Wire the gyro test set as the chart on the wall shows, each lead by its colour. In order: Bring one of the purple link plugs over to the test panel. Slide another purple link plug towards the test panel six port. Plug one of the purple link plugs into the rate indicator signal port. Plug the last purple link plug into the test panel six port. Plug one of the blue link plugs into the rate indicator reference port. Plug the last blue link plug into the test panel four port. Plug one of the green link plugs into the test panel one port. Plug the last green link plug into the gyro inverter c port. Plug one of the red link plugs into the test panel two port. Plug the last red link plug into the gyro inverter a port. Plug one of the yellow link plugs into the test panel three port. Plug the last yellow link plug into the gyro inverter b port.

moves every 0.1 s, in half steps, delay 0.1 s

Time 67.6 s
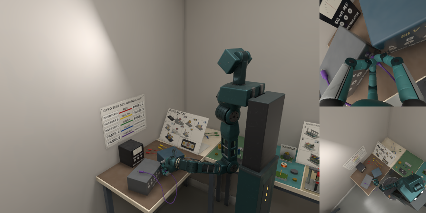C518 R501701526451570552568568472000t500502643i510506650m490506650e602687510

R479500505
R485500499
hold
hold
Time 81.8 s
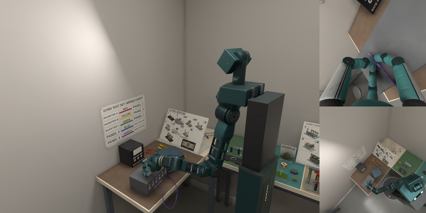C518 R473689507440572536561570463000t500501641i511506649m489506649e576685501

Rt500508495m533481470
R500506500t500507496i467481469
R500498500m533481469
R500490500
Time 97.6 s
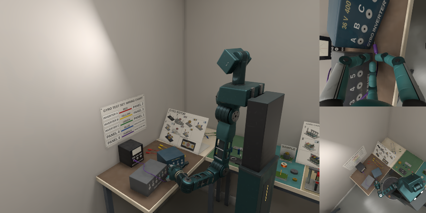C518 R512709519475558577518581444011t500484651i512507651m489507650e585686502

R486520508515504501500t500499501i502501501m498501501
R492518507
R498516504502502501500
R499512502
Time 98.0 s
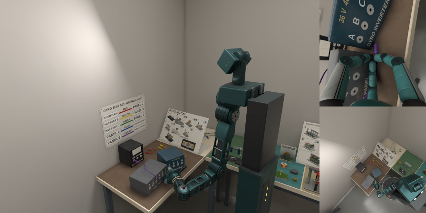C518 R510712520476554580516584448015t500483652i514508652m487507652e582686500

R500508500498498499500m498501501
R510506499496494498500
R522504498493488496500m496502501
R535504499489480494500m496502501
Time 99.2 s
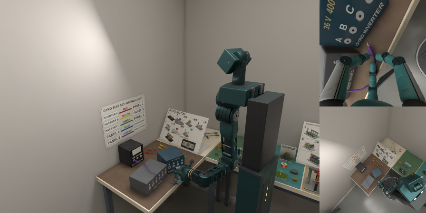C518 R524713517455570555544571446017t500483652i515508652m486508652e607685519

R486502481
R484502484
R487500491m496503502
hold
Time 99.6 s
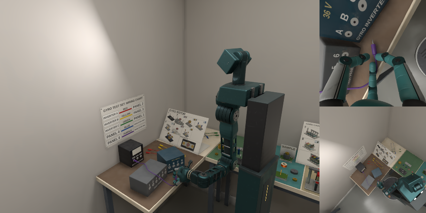C518 R521713514455571554545571446017t500483652i515508652m486508652e605686517

Ri501501501
Rm496502502
hold
hold
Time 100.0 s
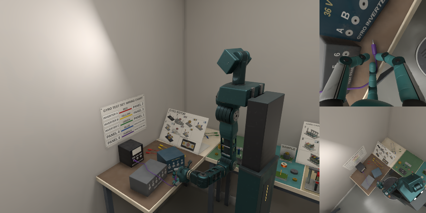C518 R521713514455571554545571446018t500483652i515509652m485509653e605686517

R498498504500514500500t500496500i504503500m492505502
R497494510502526501500i505503500
R496492511502532501500i504502500m492505501
R498492512503532499500i501501500
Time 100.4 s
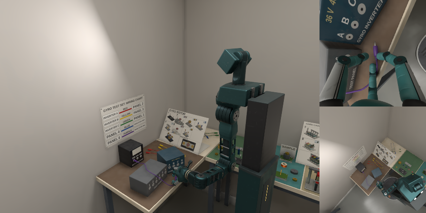C518 R521712516463570561536571440028t500479652i519511653m479512654e600687512

R499492511504532500500m499501499
R499490511504532502500m504498499
R498490512502534501500
R498492512502530501500m504498499
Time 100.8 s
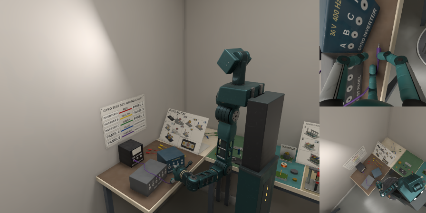C518 R521710519478569569521573434028t500479652i519511653m479512653e591687505

R498502512502520501500
R499512513
R501512510
R501510503
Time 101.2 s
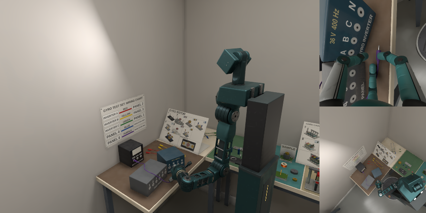C518 R521711521484568572514573434027t500479652i519511653m481511653e588687504

R500508500t500504499i495497498m505497498
R498508499t500508497i490494495m510494495
R500510500t500514494i483490491m517490491
R500510500t500517491i479488487m521488487
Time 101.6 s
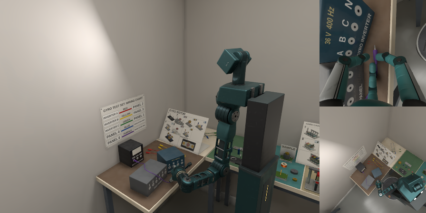C518 R521713521484568572514573434003t500490648i508505648m492505647e588687504

R500508500t500509496i488493493m512493493
R500504500t500502500i492495497m507496497
R500502500t500498502i497498500m502499500
R500502500t500495503i501501502m498501502
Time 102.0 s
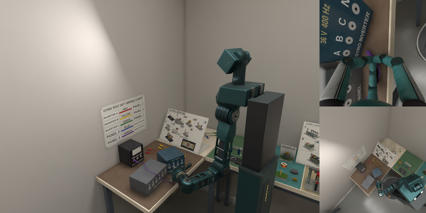C518 R521714521484568572514573434001t500491648i507504648m492504648e588687504

Rt500497502i500500501m499500501
hold
R500494500
R500484500t500501500m501500500
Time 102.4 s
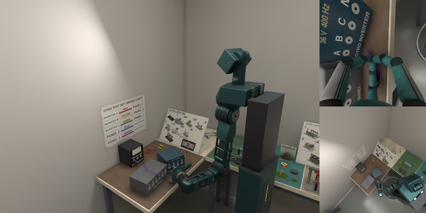C518 R521713521484568571514573433004t500489650i508505649m492505649e588687504

R499476502i499499500
R502472501t500502500i498499499m502499499
R500464500t500502500i497498499m503498499
R500460500t500503499i496498498m504498498
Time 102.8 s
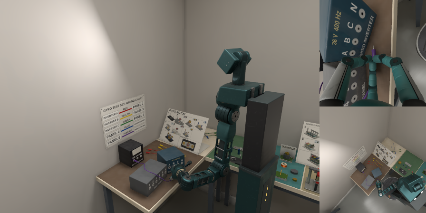C518 R521706521484568571514573433001t500490650i507504649m493504649e588687504

R500472500t500499502i501501503m498501503
Rt500500502m499501503
Ri500500503
Rt500503501i497499501m502499501
R499500502t500496500i504502500m497502500
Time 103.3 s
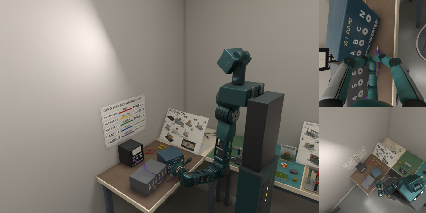C518 R521704521484568571515573433003t500490652i508505653m491505652e588687504

R498502504500502500500t500490500i509505499m491505500
R499506506500504500500t500484500i514508500m487508500
R498508508500506500500t500486500i513508500m487507500
R498506508500506500500
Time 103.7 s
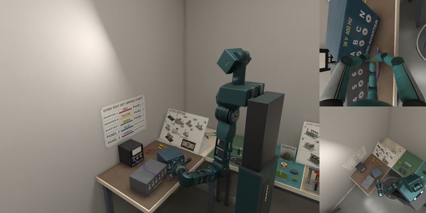C518 R521705522485568572513573433024t500479652i517510652m483510652e587687503

R500506509500506500500t500496500
R500506509500506500500
R500506509500506500500
R499506506
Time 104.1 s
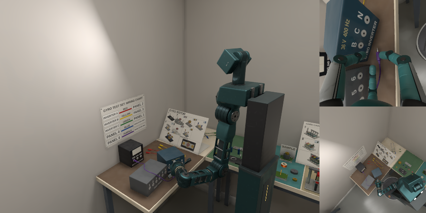C518 R520706524489568573510573433038t500473652i524514652m477514652e586686503

R500504504500502500500
R499502502
hold
hold
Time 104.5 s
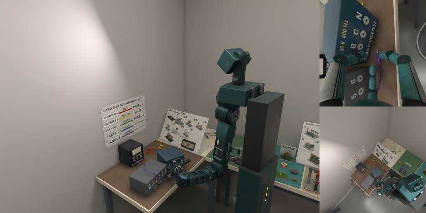C518 R520707525490568573509573433038t500473652i524514652m477514652e585686503

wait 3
R501510507500502500500t500502500i498499500m502499500
R501520514498504499500t500509497i489494496m510494496
R500522516t500501500i498499500m501499500
R500518512t500509497i489494496m511494496
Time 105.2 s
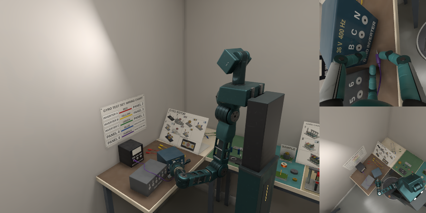C518 R520709527491569572508573432027t500478651i518511651m481511650e586687503

R499512506t500498501i502501502m497502502
R500508500t500503499i496498499m504498499
R501506498t500511495i486492492m514492492
R501506498t500501502i500500502m501500502
